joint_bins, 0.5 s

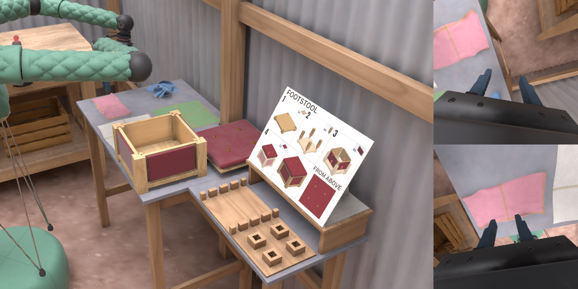R joints 83 16 -99 106 80 -81 93, 625 144 108, -1 0 -100, -1 -100 0, 40. L joints 80 52 -89 99 -91 91 17, 765 307 138, -17 0 -99, 50 86 -9, 60. Torso joints 724. Base. Camera 43 -1941 1103, 42 74 -53, 87 -49 1

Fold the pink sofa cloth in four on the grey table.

120 127 119 121 117 138 122 85 128 128 128 128 128 128 128 138 128 128 128 128
